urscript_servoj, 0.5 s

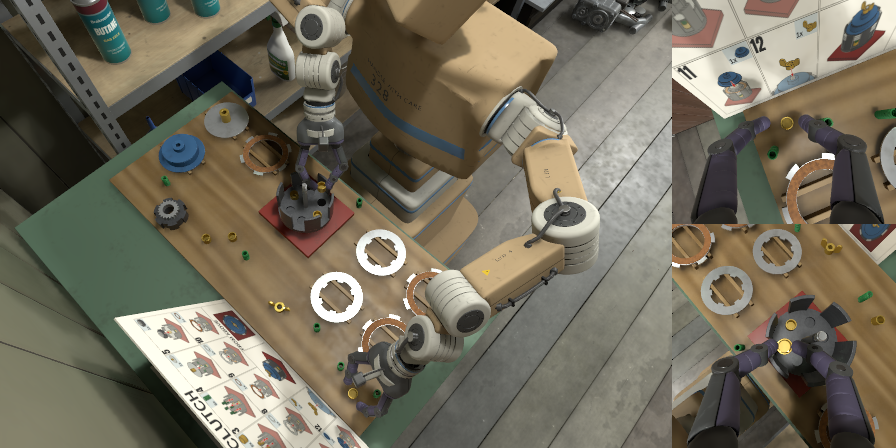R joints 140 7 -100 110 -53 12 -116, 387 30 124, 32 37 -87, 76 -65 0, 14, tips 0 -15 146, 0 16 146. L joints 128 37 -130 69 -48 22 -158, 622 370 64, 48 -15 -86, -31 -95 -1, 33, tips 0 25 146, 0 -24 147. Torso joints 293. Base. Camera 731 404 970, -32 -30 -90, -72 70 2
servoj([2.4472, 0.1152, -1.7529, 1.9182, -0.9247, 0.2161, -2.0200]) # right
rq_move(227) # right
set_thumb([0.000, -0.015, 0.146]) # right
set_index([0.000, 0.016, 0.146]) # right
servoj([2.2330, 0.6486, -2.2736, 1.1988, -0.8397, 0.3760, -2.7616]) # left
rq_move(189) # left
set_thumb([0.000, 0.025, 0.146]) # left
set_index([0.000, -0.024, 0.147]) # left
set_torso([0.293])
set_base([0.000, 0.000, 0.0000])

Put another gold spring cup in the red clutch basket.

servoj([2.3496, 0.0859, -1.8064, 1.9618, -0.8926, 0.0692, -2.0164]) # right
rq_move(254) # right
set_thumb([0.000, -0.008, 0.143]) # right
set_index([0.000, 0.005, 0.143]) # right
servoj([2.2348, 0.6502, -2.2731, 1.2020, -0.8405, 0.3749, -2.7611]) # left
set_base([0.000, 0.000, -0.0004])
